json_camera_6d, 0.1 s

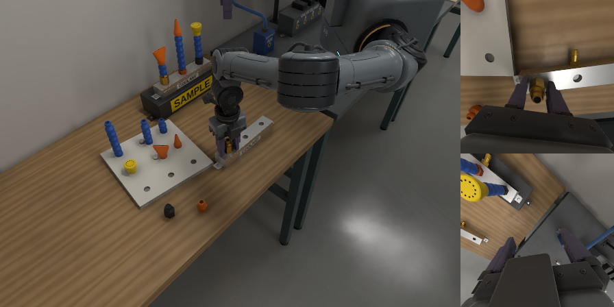R -15 -498 1187, 1 67 74, -11 -74 67, 94. L -6 -18 1032, 1 67 74, 87 -37 32, 38. Base. Camera 804, -1 -67 -74
{"right": {"position": [-0.015, -0.498, 1.187], "rotation": [-0.994, 0.087, -0.067, -0.109, -0.737, 0.667], "gripper": 0.094}, "left": {"position": [-0.006, -0.018, 1.032], "rotation": [-0.487, -0.643, 0.591, 0.873, -0.367, 0.320], "gripper": 0.038}, "base": [0.000, 0.000, 0.000]}

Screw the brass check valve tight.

{"right": {"position": [-0.015, -0.498, 1.187], "rotation": [-0.994, 0.087, -0.067, -0.109, -0.737, 0.667], "gripper": 0.094}, "left": {"position": [-0.006, -0.018, 1.032], "rotation": [-0.817, -0.421, 0.395, 0.577, -0.610, 0.543], "gripper": 0.038}, "base": [0.000, 0.000, 0.000]}
